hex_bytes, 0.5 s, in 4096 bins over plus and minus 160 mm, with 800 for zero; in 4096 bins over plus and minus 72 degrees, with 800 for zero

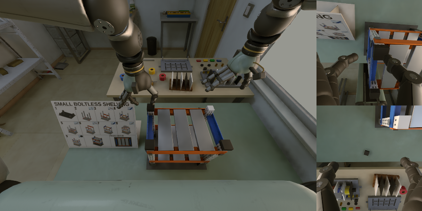R 300 314 348, 0 100 -1, -100 0 -7, 118, tips 0 -69 145, 23 102 129, 0 67 147, -23 103 129. L -61 338 283, 7 100 -1, 100 -7 0, 47, tips 0 36 148, 23 -99 133, 0 -29 147, -23 -95 135. Base. Head 0 52. Camera 1417, 0 79 62, 100 0 0

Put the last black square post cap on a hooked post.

542756D9C80380056D52680087C7F98008008008007227F68008008008BA4BF6ED814802802AB88007B17D7800800800800800800800800800800800800800800
